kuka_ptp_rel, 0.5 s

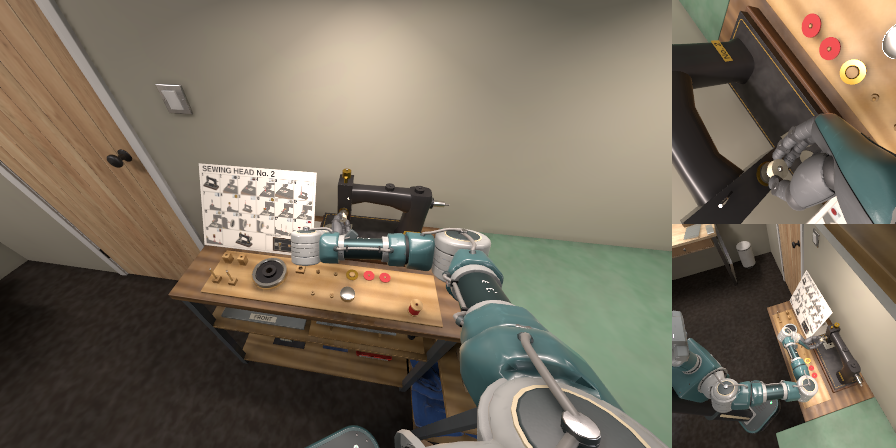R joints 61 39 -81 103 11 -105 -105, 606 -232 175, 87 -49 0, -20 -37 -91, 17, tips 15 30 124, 24 62 125, 6 62 125, -9 40 64, -21 39 58. Torso joints 728. Base. Head -21 44. Camera 131 -32 654, 68 -25 -69, -35 -94 0

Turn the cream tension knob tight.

PTP_REL {A1 -12.41, A2 11.95, A3 13.96, A4 10.42, A5 -3.49, A6 29.29, A7 29.87}
GRIP(1.1)
SET_thumb({thumb_x 0.6, thumb_y 0.8, thumb_z -0.7})
SET_index({index_x 0.0, index_y -1.3, index_z -0.2})
SET_middle({middle_x -0.7, middle_y -1.6, middle_z -1.4})
SET_ring({ring_x -0.4, ring_y -0.1, ring_z -3.3})
SET_little({little_x 0.2, little_y 0.1, little_z -2.5})
